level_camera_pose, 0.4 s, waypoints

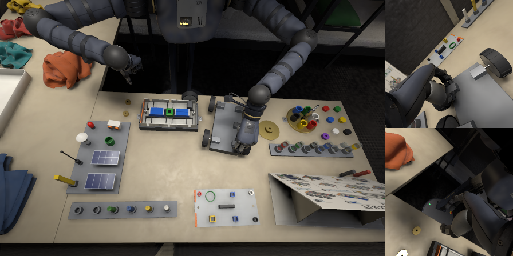R -227 611 559, 0 100 0, -1 0 100, 43, tips 15 18 124, 24 76 125, 7 76 125, -10 40 66, -21 39 59. L 229 688 292, 0 100 0, 19 0 98, 18, tips 15 -29 124, 24 -62 125, 6 -62 125, -10 -41 63, -21 -40 57. Base. Camera 744, 6 89 46, 100 -6 0
R443653390500600500499500600043t500500500i500500500m500500500r500500500l500500500 L557672323500600500519500598018t500500500i500500500m500500500r500500500l500500500 B500500500

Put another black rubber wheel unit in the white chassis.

Rm500499500 L557669323500600500519500598003t501490497i499506498m500506498r500500496l500499497
